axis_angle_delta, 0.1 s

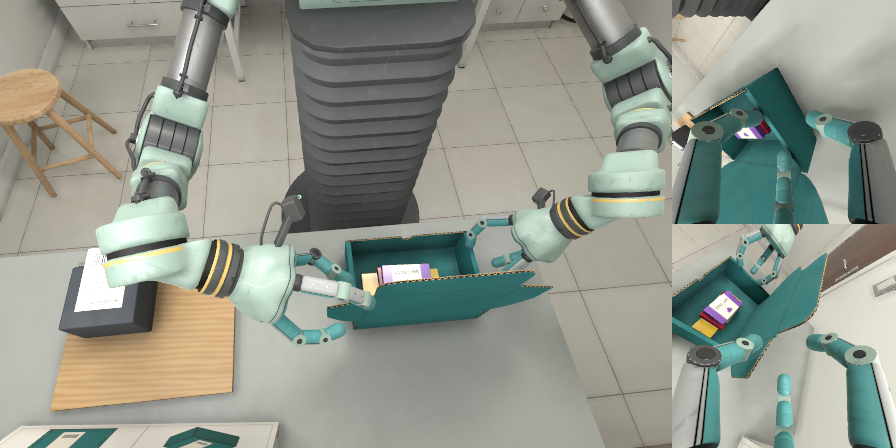R 583 -108 236, 16 84 -52, 95 1 32, 58, tips 0 -37 147, 32 19 147, -32 19 146. L 485 160 77, 1 -48 -88, -1 88 -48, 58, tips 0 37 146, 32 -18 146, -32 -18 146. Base. Camera 708 -139 697, -46 5 -89, 10 100 1

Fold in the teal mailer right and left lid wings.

right position: 0.2 3.1 -1.1; rotation: 0.05 -0.84 0.53 8.5; gripper: 5.8; thumb: 0.0 0.0 0.0; index: 0.0 0.0 0.0; middle: 0.0 0.0 0.0
left position: 0.0 0.1 -0.6; rotation: 1.00 0.02 -0.08 0.8; gripper: 5.5; thumb: 0.0 0.0 0.0; index: -0.1 0.4 0.0; middle: 0.0 0.1 0.1
base: 0.0 0.0 0.0
